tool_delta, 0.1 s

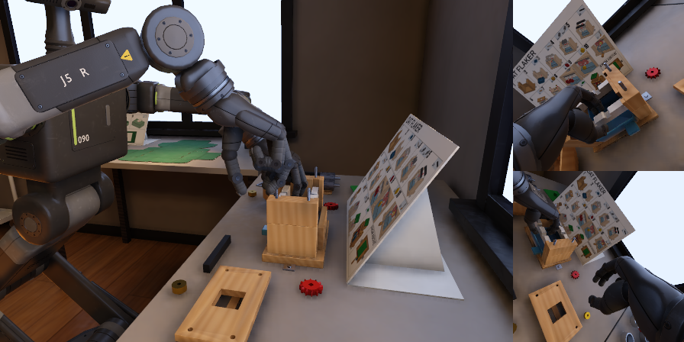R -5 157 473, 0 100 0, 95 0 30, 26, tips 15 26 125, 24 67 125, 6 67 125, -10 40 66, -21 39 59. L 54 269 716, 4 100 0, -96 4 28, 26, tips 15 -26 125, 23 -67 126, 6 -68 126, -10 -40 62, -21 -39 56. Base. Camera 377, -1 28 96, 100 2 0

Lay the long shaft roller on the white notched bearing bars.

R500500500500500500501t500501500i500499500m500500500r500500500l499500500 L500499483500500500499t500500500i500500500m500500500r500500502l501501501 B500500500
